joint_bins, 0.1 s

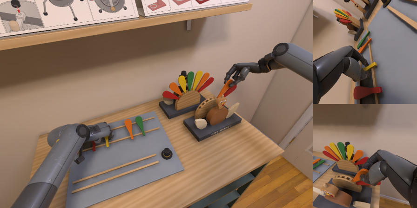R joints 34 70 -20 77 105 -58 9, 662 -398 194, 2 61 -80, 100 2 4, 7, tips 17 33 123, 24 57 125, 6 57 124, -14 43 56. L joints 37 45 -33 80 81 -49 -64, 695 214 28, 40 -1 -92, -28 95 -12, 4, tips 17 -32 124, 25 -60 126, 6 -44 75, -13 -41 66. Torso joints 712. Camera 195 109 592, 73 -22 -64, -33 -94 -5

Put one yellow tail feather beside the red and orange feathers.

128 128 128 128 128 128 128 40 128 125 128 128 132 128 128 132 128 128 128 130 128 128 128 128 128 128 128 0 128 128 128 128 128 128 128 128 128 128 128 128 128
